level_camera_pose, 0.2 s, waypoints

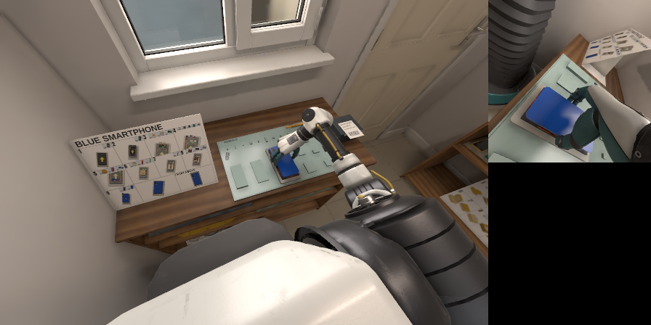R 181 656 429, -1 100 1, -95 0 -30, 72, tips 15 4 125, 24 91 125, 6 91 125, -10 43 56, -22 41 51. Base. Camera 708, 0 85 53, 100 0 0
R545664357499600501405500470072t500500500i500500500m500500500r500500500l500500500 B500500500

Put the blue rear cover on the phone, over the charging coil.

R545665357500600501404500471057t500511500i499496501m500494500l501500501
